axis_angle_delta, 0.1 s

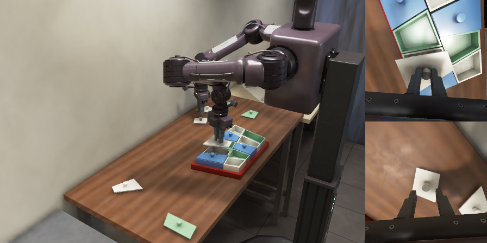R 584 -204 917, 0 0 -100, 75 -66 0, 36. L 326 69 962, 0 0 -100, -94 34 0, 17. Base. Camera -284 1243 1739, 50 -73 -46, -83 -56 -1

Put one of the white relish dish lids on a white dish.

right position: 0.0 0.0 0.0; rotation: 0.24 -0.10 -0.96 0.1
left position: 0.1 0.0 0.0; rotation: 0.51 0.84 -0.18 0.1; gripper: 1.0
base: 0.0 0.0 0.0
